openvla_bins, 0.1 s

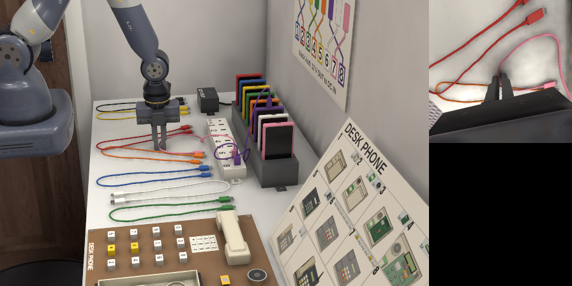R -146 6 1623, 1 90 44, 99 -6 9, 9. Base. Camera 1535, -1 -90 -44

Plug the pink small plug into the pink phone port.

128 128 128 128 128 128 0 128 128 128
